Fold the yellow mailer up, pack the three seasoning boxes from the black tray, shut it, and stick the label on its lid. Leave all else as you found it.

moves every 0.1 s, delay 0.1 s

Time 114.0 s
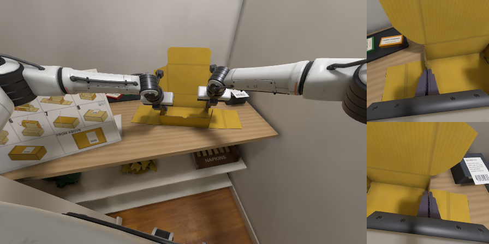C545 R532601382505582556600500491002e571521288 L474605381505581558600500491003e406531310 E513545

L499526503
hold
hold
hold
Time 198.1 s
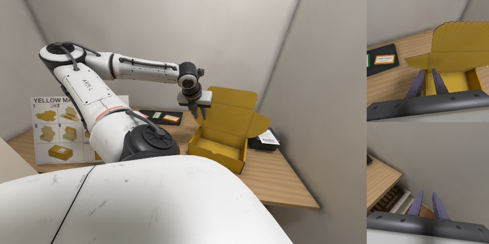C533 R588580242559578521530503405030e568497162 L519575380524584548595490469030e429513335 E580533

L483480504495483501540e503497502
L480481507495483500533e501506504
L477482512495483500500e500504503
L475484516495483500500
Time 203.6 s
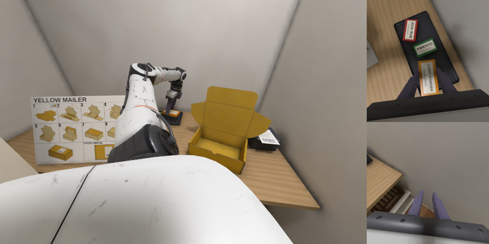C533 R588580242559578521530503405030e568497162 L475600435472595511539500592055e459523358 E580533

L491462462496514491500
L496466463495515492500
L502471465495516494500
L506474466496516496500
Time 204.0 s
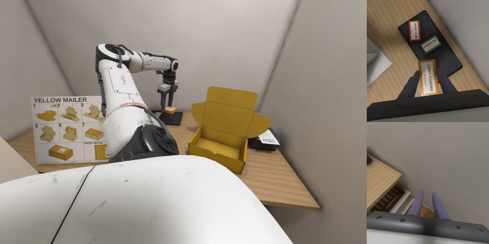C533 R588580242559578521530503405030e568497162 L472585420487598512558498581055e443511345 E580533

L509476467497516497500e483487480
L512478468497517497500e485489481
L516481468498517498500
L519484467498517499500
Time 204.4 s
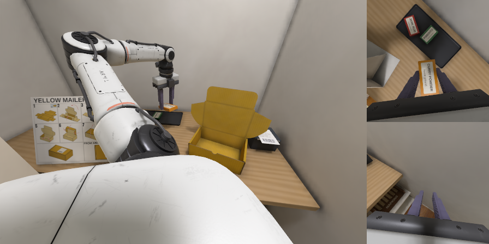C533 R588580242559578521530503405030e568497162 L476575405494599511577498564055e435506337 E580533

L522486467499518500500e490503492
L524488468500518500500e490509496
L526491468501517501500e494506498
L529492466501517502500
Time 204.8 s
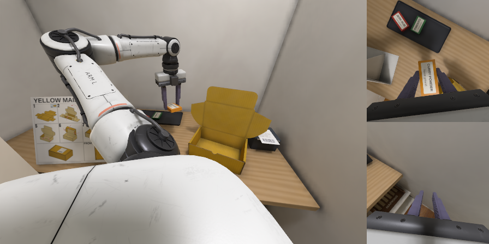C533 R588580242559578521530503405030e568497162 L486569391497599513591498541055e431507334 E580533

L531494466502517502500
L533497466502517502500
L534500466502517502500
L536502467503517502500
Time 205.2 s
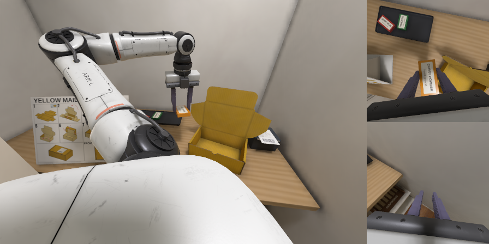C533 R588580242559578521530503405030e568497162 L500567376497598518599501516055e434506335 E580533

L537505469503517502500
L539509472503517501500
L540514478503517500500
L540518485504517499500
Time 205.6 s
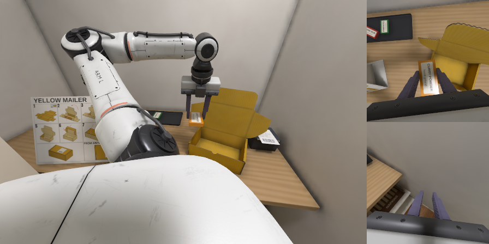C533 R588580242559578521530503405030e568497162 L517570363499597524599504490055e444506344 E580533

L541523493503517498500
L540526499502516497500
L531523504502513497500
L522518507502510497500
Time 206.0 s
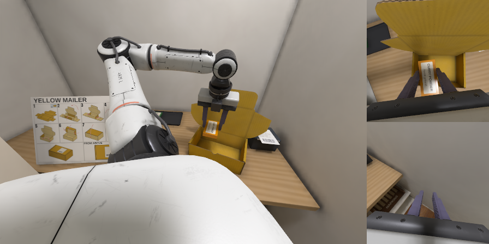C533 R588580242559578521530503405030e568497162 L534580360507596527594503466055e455512353 E580533

L519516507501508497500
L517518507500507498500
L511529505500505499500
L504540502
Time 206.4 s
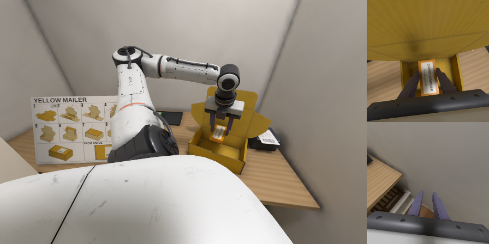C533 R588580242559578521530503405030e568497162 L542589363514595527589500455055e459517356 E580533

L500546500
L499544499
L499531499
L499518499
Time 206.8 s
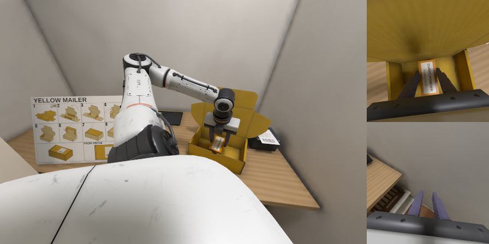C533 R588580242559578521530503405030e568497162 L542608363514595527589500454055e463521359 E580533

L500512500
L500511500500500500516
L500507500
hold
